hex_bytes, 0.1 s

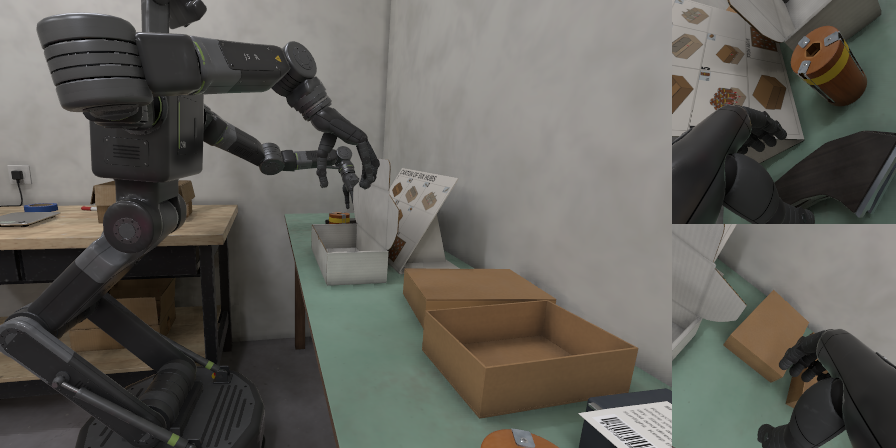R 18 68 707, 0 100 0, 99 0 16, 62, tips 15 8 124, 21 85 125, 4 86 125, -12 86 122, -27 88 109. L 71 242 1428, 10 99 4, -36 0 93, 80, tips 15 1 125, 21 -95 126, 4 -95 125, -12 -96 122, -28 -96 107. Base. Camera 343, 1 21 98, 100 -2 0

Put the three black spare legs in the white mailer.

8008008008008008005AC8008008008008008008008008008008008008008008008087FF848800800800283800800800800800800800800800800800800800800800800800800
